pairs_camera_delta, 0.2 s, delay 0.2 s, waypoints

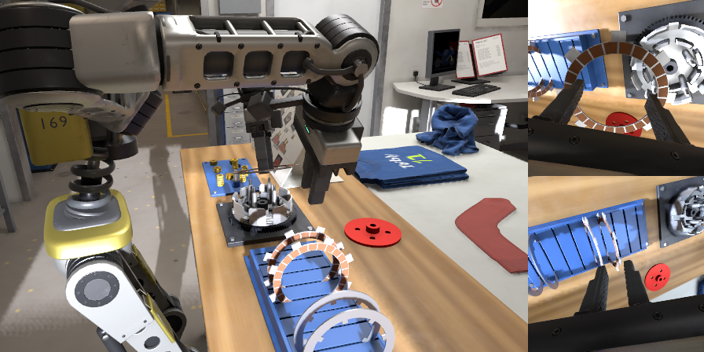R 70 17 583, -7 73 68, -23 -67 70, 22. L 5 -20 864, 13 99 7, 13 -9 99, 81. Base. Camera 468, -2 -93 -37

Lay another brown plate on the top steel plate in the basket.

R: position x=+21 y=+67 z=-59 rotation rx=-15.4 ry=+1.6 rz=-3.4 | L: position x=-9 y=+14 z=+60 rotation rx=+13.2 ry=-8.9 rz=+3.1 grip=+2 | base forward=+0 left=+0 turn_left=+0.0
